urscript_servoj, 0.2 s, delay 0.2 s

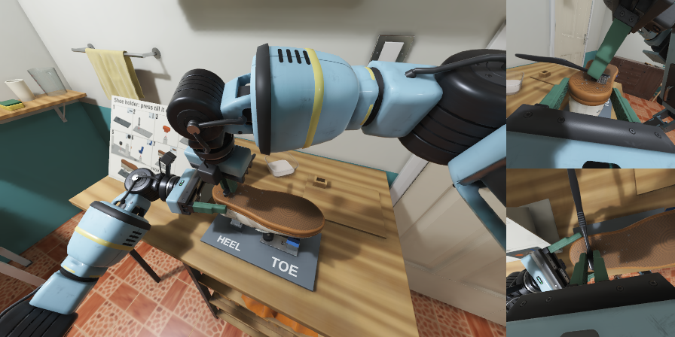R joints 139 6 -96 91 -87 90 111, 510 23 178, 25 -9 -96, -46 -89 -3, 12. L joints 70 22 -31 86 -59 76 -70, 516 33 140, -22 -97 -1, -97 22 -2, 76. Torso joints 356. Base. Camera 217 -7 467, 77 -7 -64, -8 -100 0
servoj([2.4250, 0.1108, -1.6688, 1.5826, -1.5173, 1.5719, 1.9351]) # right
rq_move(228) # right
servoj([1.2217, 0.3788, -0.5344, 1.4987, -1.0288, 1.3222, -1.2200]) # left
rq_move(79) # left
set_torso([0.356])
set_base([0.000, 0.000, 0.0000])

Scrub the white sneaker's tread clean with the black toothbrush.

servoj([2.4365, 0.1048, -1.6751, 1.6089, -1.5011, 1.5632, 1.9654]) # right
rq_move(255) # right
servoj([1.2225, 0.3773, -0.5349, 1.4968, -1.0290, 1.3215, -1.2202]) # left
rq_move(102) # left
set_base([0.000, 0.000, 0.0001])
